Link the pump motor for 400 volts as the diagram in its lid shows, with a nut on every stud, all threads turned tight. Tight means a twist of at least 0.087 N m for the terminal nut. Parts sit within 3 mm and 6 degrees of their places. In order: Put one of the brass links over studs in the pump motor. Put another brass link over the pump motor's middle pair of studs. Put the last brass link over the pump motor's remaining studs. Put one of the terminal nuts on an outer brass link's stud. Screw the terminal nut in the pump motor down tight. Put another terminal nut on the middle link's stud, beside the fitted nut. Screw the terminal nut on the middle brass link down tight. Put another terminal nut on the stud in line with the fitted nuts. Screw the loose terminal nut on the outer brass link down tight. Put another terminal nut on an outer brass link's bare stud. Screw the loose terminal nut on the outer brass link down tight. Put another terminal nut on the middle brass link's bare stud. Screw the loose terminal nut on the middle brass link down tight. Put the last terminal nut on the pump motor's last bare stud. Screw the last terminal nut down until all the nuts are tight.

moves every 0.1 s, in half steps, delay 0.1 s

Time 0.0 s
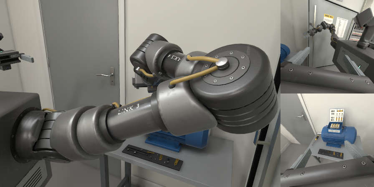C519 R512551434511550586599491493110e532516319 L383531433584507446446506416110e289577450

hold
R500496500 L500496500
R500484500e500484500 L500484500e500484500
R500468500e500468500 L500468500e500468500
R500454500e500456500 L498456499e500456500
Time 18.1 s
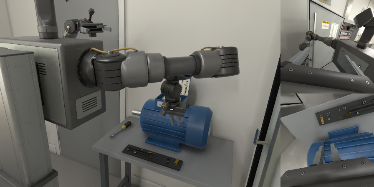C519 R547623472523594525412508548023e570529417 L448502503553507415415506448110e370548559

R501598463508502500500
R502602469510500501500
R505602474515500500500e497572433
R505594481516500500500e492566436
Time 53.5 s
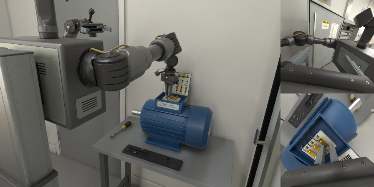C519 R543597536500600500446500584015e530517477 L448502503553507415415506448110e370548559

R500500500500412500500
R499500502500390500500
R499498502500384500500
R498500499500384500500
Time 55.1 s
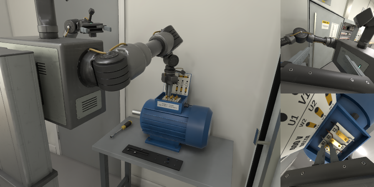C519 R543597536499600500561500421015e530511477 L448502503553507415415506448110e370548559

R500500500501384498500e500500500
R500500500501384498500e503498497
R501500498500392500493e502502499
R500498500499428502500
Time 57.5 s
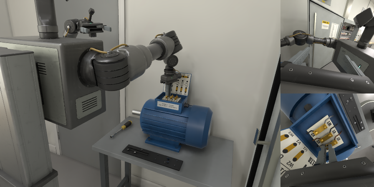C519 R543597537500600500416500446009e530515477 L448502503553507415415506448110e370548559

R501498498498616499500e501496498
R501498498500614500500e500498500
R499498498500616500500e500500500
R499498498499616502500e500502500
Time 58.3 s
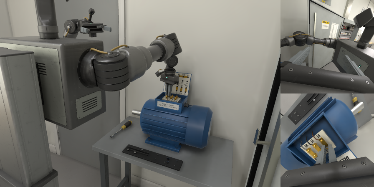C519 R544597536500600500446500584015e530518477 L448502503553507415415506448110e370548559

R499498498500460500500e498486499
R498498499500412500500
R500500500500390500500
R500500500500384500500
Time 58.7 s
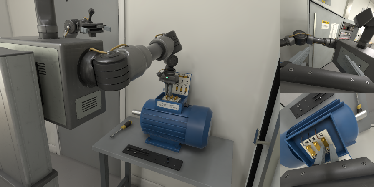C519 R543597536500600500412500547015e530514477 L448502503553507415415506448110e370548559

R500500500500384500500
R500498500500384500500
R498500499500386500500e498490499
R500500500500386500500e501496498
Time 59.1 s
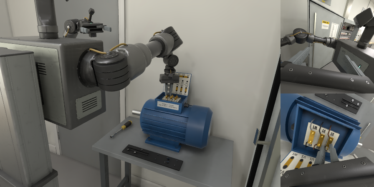C519 R543597536500600500406500466015e530511477 L448502503553507415415506448110e370548559

R500500500500384500500e500500500
R500500500500384500500e500502500
R500500500500386500500e500502500
R501500498500386500500e500500500
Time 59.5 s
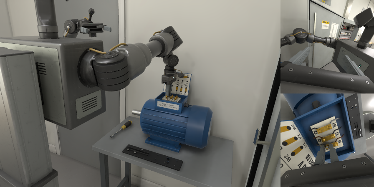C519 R543597536500600500463500407015e530511477 L448502503553507415415506448110e370548559

R500498500500386500500e498498501
R498498499500384500500e500500500
R500500500500384500500
R500500500502384501500e502498499
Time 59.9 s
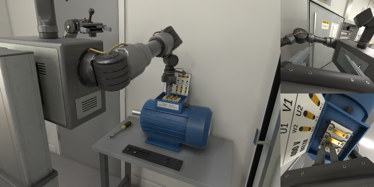C519 R543597536500600500544500410015e529511477 L448502503553507415415506448110e370548559

R500500500502386501500e502500499
R500500500500384500500e502504499
R500500500500384500500e500504500
R500500500500394500493
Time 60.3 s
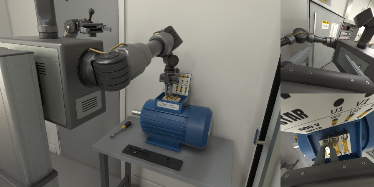C519 R543597536500600500596500473015e530511477 L448502503553507415415506448110e370548559

R500500500500430500500e501498498
R500498500500470500500
R501500498500492500500
R500500500500498500497
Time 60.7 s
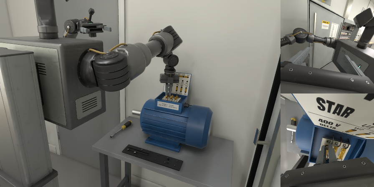C519 R543597536500600500600500505009e529511477 L448502503553507415415506448110e370548559

hold
hold
hold
hold
R500500500500548500500
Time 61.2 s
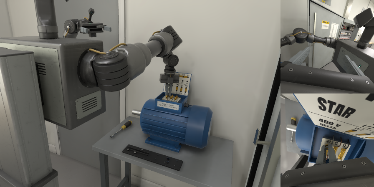C519 R543597536500600500600500502009e529511477 L448502503553507415415506448110e370548559

R500500500500594500500
R500500500500614500500
R500500500500616500500
R501500498500616500500e502508501
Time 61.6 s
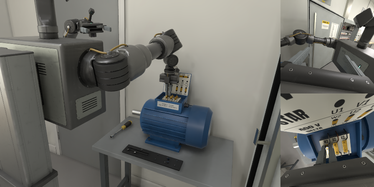C519 R543597536500600500577500436009e530515477 L448502503553507415415506448110e370548559

R501500498500616500500e502500499
R501500498500616500500e500498500
R500500500500616500500e500500500
R500500500500614500500e498498501
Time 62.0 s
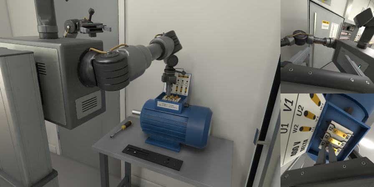C519 R543597536500600500504500400009e530515477 L447502503553507415415506448110e370548559

R501500498500614500500e500498500
R501500498500616500500e500500500
R501500498500616500500e500500500
R501500498500616500500e500500500
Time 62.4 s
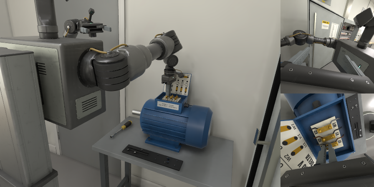C519 R543597536500600500429500430009e530515477 L447502503553507415415506448110e370548559

R501500498500616500500e500500500
R501500498500616500500e500500500
R501498498499614502500e500500500
R501498498499616502500e500500500
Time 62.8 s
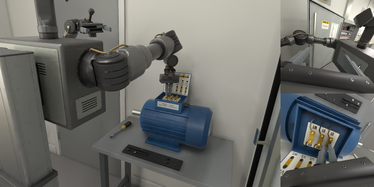C519 R543597537500600500400500506009e530515477 L448502503553507415415506448110e370548559

R501498498500616500500e500498500
R501498498500616500500
R501498498500608500506
R501498498500572500500
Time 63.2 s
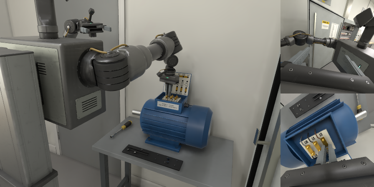C519 R543597536500600500437500578009e530517477 L448502503553507415415506448110e370548559

R501498498500522500500
R498500499500462500500e496486501
R498500501500412500500
R498500499500388500500
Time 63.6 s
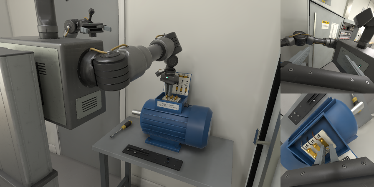C519 R543597536500600500417500556015e530515477 L448502503553507415415506448110e370548559

R500500500500384500500
R501500498500386500500
R500498500500384500500
R500500500500384500500e498494499
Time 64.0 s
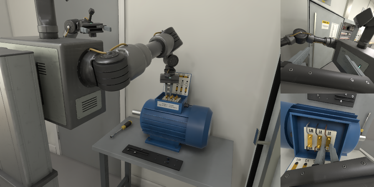C519 R544597536500600500401500487015e530511477 L448502503553507415415506448110e370548559

R498498499500384500500e500500500
R500500500500386500500e502502499
R500500500500386500500e500500500
R500500500500384500500e500502500
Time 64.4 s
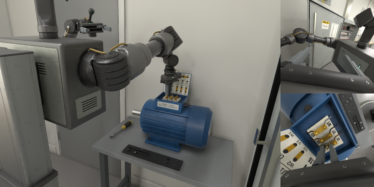C519 R544597536500600500443500418015e530511477 L448502503553507415415506448110e370548559

R500500500500384500500
R500498500500384500500e501498498
R498498499500386500500e502504499
R500500500500384500500e502504499
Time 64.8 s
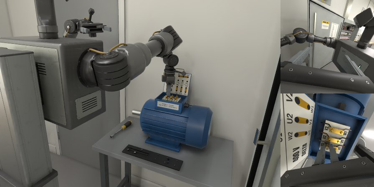C519 R543597536500600500524500403015e530511477 L447502503553507415415506448110e370548559

R500500500500384500500e501496498
R500500500500384500500e501496498
R500500500500384500500e502504499
R500500500500384500500
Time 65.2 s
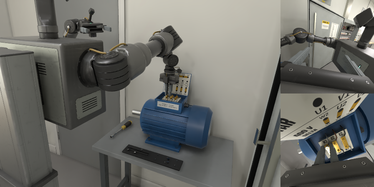C519 R543597536500600500588500453015e529511477 L448502503553507415415506448110e370548559

R500500500500392500493e500500500
R500498500500430500500
R501500498500470500500
hold
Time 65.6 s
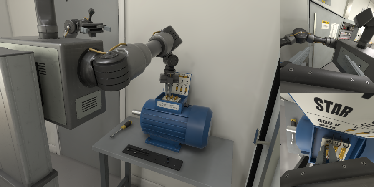C519 R543597536500600500600500504010e529511477 L448502503553507415415506448110e370548559

hold
hold
R500500500500500500497
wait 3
R500500500500548500500
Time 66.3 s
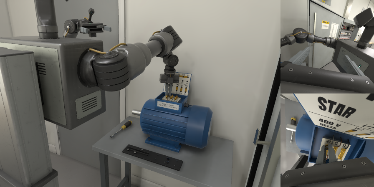C519 R543597536500600500600500505009e529511477 L448502503553507415415506448110e370548559

R500500500500594500500
R500500500500616500500
R500500500500614500500
R500500500500616500500e505506497
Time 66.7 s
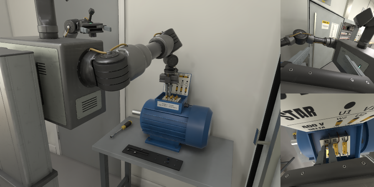C519 R543597536500600500577500436009e530515478 L448502503553507415415506448110e370548559

R500500500500616500500e505498495
R501500498500616500500e502500499
R501500498500616500500e502500499
R501500498500614500500e500500500
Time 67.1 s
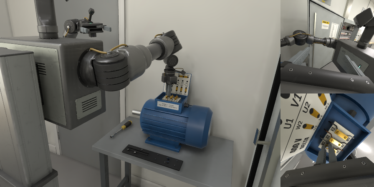C519 R543597536500600500515500401009e530515477 L448502503553507415415506448110e370548559

R501500498500616500500e500500500
R501500498500616500500e500500500
R501498498500618500500e500498500
R501498498500616500500e498498501
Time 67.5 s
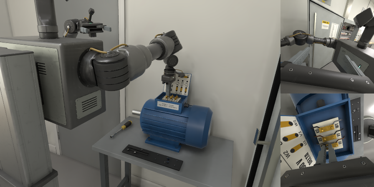C519 R543597537500600500429500430009e530515477 L448502503553507415415506448110e370548559

R501498498500616500500e500500500
R501498498500616500500e500500500
R501498498500614500500e500500500
R501498498500616500500e498498501
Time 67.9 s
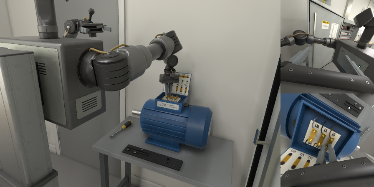C519 R543597537500600500400500496009e530515477 L448502503553507415415506448110e370548559

R501498498499614502500e498498501
R501498498500616500500
R499498498500608500506
R499498498500572500500
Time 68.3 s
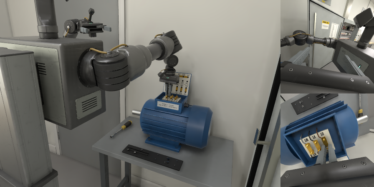C519 R543597537500600500430500571009e530517477 L448502503553507415415506448110e370548559

R499498498500522500500
R498500499500462500500
R499500502500416500500e499480498
R500500500500392500500
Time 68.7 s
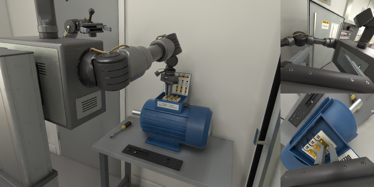C519 R543597536500600500431500573015e530516477 L448502503553507415415506448110e370548559

R500498500500388500500
R500500500500388500500
R500498500500390500500
R499500498500390500500e498490499
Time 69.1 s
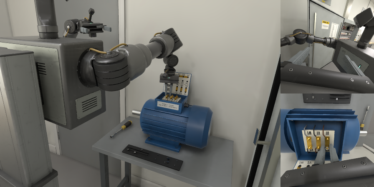C519 R544597536500600500400500501015e530511477 L448502503553507415415506448110e370548559

R500500500500388500500e501498498
R500500500500390500500e500502500
R500498500500390500500
R500498500500390500500e500500500
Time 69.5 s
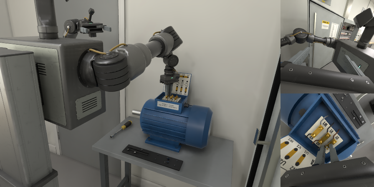C519 R544597536500600500430500428015e529510477 L448502503553507415415506448110e370548559

R500500500500390500500
R500502500500388500500e502504499
R500500500500388500500e502502499
R500500500500390500500e502504499
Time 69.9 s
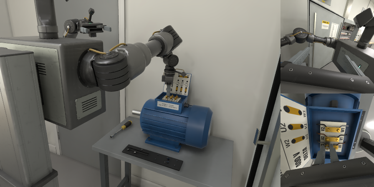C519 R543597536500600500504500400015e530511477 L447502503553507415415506448110e370548559

R500498500500390500500e503500497
R498500499500388500500e502504499
R500498500500388500500
R500500500500390500500e501496498
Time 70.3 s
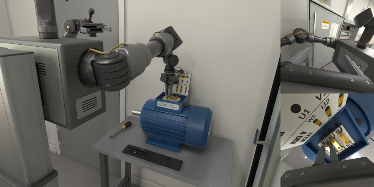C519 R543597536500600500575500433015e529511477 L448502503553507415415506448110e370548559

R500498500500390500500e503500497
R501502498500388500500e502504499
R500500500500390500500e500500500
R500500500500388500500e502502499
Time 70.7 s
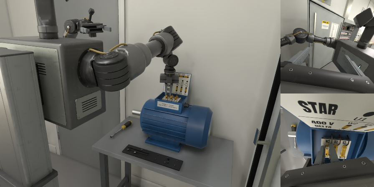C519 R543597536500600500600500507015e530511477 L448502503553507415415506448110e370548559

R500498500500388500500e500500500
R501500498500388500500e499504502
R500498500500396500485
R500500500500432500500
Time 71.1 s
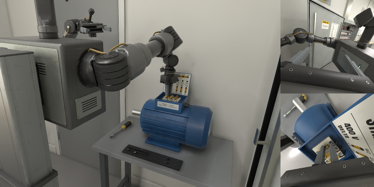C519 R544597536500600500557500582015e530511477 L448502503553507415415506448110e370548559

R498500499500470500500
R498500499
hold
hold
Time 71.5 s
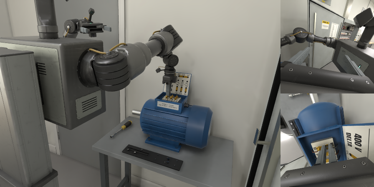C519 R544597536500600500546500589009e529510477 L448502503553507415415506448110e370548559

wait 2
R498500499499544502500
R498500499499588502500
R498500499500610500500
R498500499500610500500
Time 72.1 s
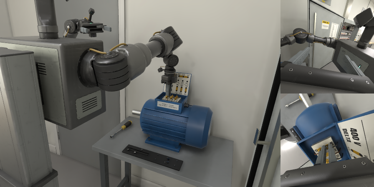C519 R544597536500600500577500564009e530513477 L448502503553507415415506448110e370548559

R500500500500612500500
R500500500500612500500e502510501
R500500500500610500500e503496497
R500500500500610500500e503494497
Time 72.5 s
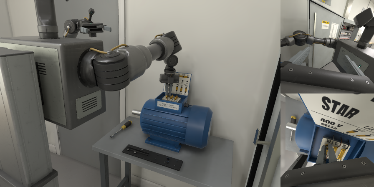C519 R543597536500600500598500480009e530515477 L448502503553507415415506448110e370548559

R500500500500612500500
R500500500500612500500e502500499
R500500500500610500500e503496497
R500500500500610500500e501494498
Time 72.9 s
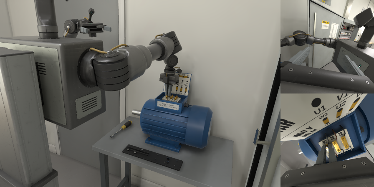C519 R543597536500600500553500415009e530515477 L448502503553507415415506448110e370548559

R500500500500612500500
R500500500500612500500e500500500
R501500498500610500500e500498500
R501500498500610500500e500500500
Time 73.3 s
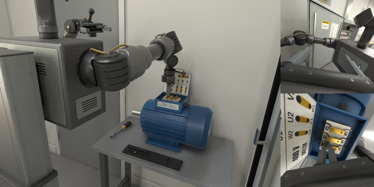C519 R543597536500600500486500401009e530515477 L448502503553507415415506448110e370548559

R501500498499610502500e500500500
R501500498499610502500e498498501
R501500498500610500500e500498500
R501500498498610499500
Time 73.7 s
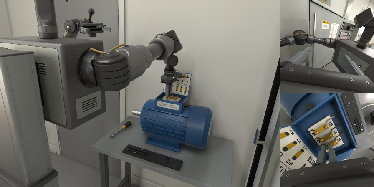C519 R543597537500600500419500441009e530515477 L447502503553507415415506448110e370548559

R501500498500612500500e497502503
R501500498500608500500e498496501
R501500498500588500500
R499500498500564500500e500500500
